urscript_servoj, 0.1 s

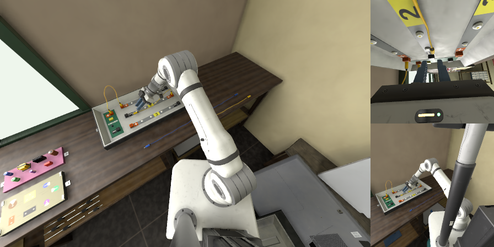R joints -32 55 81 62 62 52, 506 488 56, -40 67 -63, -86 -51 0, 23. Torso joints 474. Camera -7 153 686, 53 2 -85, 4 -100 0
servoj([-0.5641, 0.9619, 1.4157, 1.0790, 1.0862, 0.8990])
rq_move(203)
set_torso([0.474])

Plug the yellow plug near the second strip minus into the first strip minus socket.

servoj([-0.5887, 0.9787, 1.4246, 1.1044, 1.0597, 0.8814])
